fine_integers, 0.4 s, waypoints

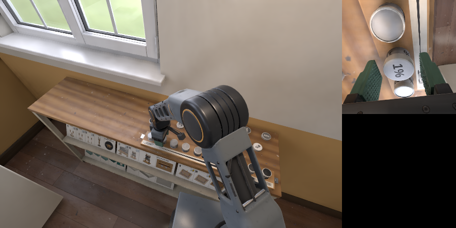R 398 329 52, 0 0 -100, -100 9 0, 58. Base. Camera 14 186 718, 62 16 -77, 25 -97 0
39777,32898,5184,21161,-23211,51,5841,0,0,0

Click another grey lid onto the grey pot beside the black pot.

45479,33520,7341,21165,-23229,44,5841,-3,0,-1
